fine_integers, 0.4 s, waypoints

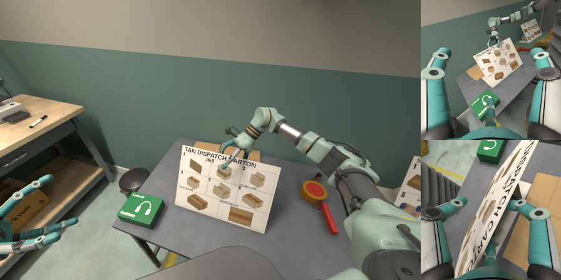R 531 -238 240, -8 64 -76, 70 -51 -50, 73, tips 0 -55 147, 34 20 147, -34 20 147. L 395 257 379, 30 -95 -8, -91 -31 27, 142, tips 0 82 147, 71 -41 147, -71 -41 147. Base. Head -18 40. Camera 107 -26 761, 73 -24 -65, -31 -95 0
53121,-23805,23981,-22593,-9567,-2470,7310,0,-5454,14664,3417,1993,14666,-3417,1992,14666,39506,25719,37936,15858,-8555,11852,14210,0,8202,14656,7110,-4105,14652,-7109,-4105,14652,0,0,0,-3139,6982

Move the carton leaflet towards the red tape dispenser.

52701,-23516,24255,-22583,-9552,-2480,7333,0,-5473,14682,3421,2005,14659,-3422,2005,14659,39500,25714,37941,15866,-8561,11852,14210,0,8202,14656,7111,-4105,14652,-7110,-4106,14652,2,18,2,-3137,6980
